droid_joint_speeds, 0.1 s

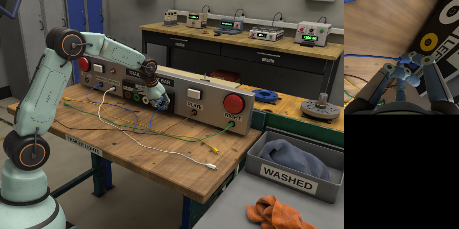R joints 14 11 93 12 40 -18, 570 -112 914, 41 -1 -91, 91 -4 41, 18, tips 0 28 99, 11 2 143, -12 3 143. Torso joints 93. Base. Camera -487 -884 1485, 76 50 -42, 57 -82 4

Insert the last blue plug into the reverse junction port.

[-0.01, 0.03, -0.07, -0.01, 0.03, 0.02, 0.98, 0.000, 0.000, 0.000, 0.000, 0.000, 0.000, 0.000, 0.000, 0.000, 0.000, 0.000, 0.000, 0.00]
